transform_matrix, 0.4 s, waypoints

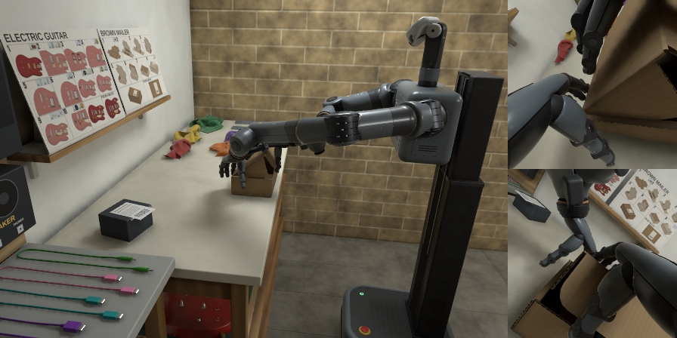R 615 91 958, 42 6 -91, 90 13 42, 96, tips 18 -20 118, 29 107 122, 6 110 122, -18 106 121. L 701 147 903, -2 -7 -100, -63 77 -4, 96, tips 17 13 122, 29 -107 123, 6 -107 124, -18 -107 121. Base. Camera 364 1425 1465, 19 -91 -37, -98 -21 2
right matrix: -0.143 0.896 0.420 0.615 0.990 0.129 0.061 0.091 0.001 0.424 -0.906 0.958; gripper: 0.096; thumb: 0.018 -0.020 0.118; index: 0.029 0.107 0.122; middle: 0.006 0.110 0.122; ring: -0.018 0.106 0.121
left matrix: -0.776 -0.631 -0.017 0.701 -0.628 0.774 -0.072 0.147 0.059 -0.045 -0.997 0.903; gripper: 0.096; thumb: 0.017 0.013 0.122; index: 0.029 -0.107 0.123; middle: 0.006 -0.107 0.124; ring: -0.018 -0.107 0.121
base: 0.000 0.000 0.000

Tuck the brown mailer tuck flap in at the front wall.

right matrix: -0.138 0.887 0.440 0.632 0.990 0.122 0.064 0.092 0.004 0.445 -0.896 0.962; thumb: 0.017 -0.016 0.119; index: 0.029 0.105 0.123; middle: 0.006 0.108 0.123; ring: -0.018 0.104 0.121
left matrix: -0.781 -0.624 -0.018 0.699 -0.621 0.780 -0.072 0.146 0.059 -0.045 -0.997 0.902; index: 0.028 -0.101 0.125; middle: 0.006 -0.106 0.124
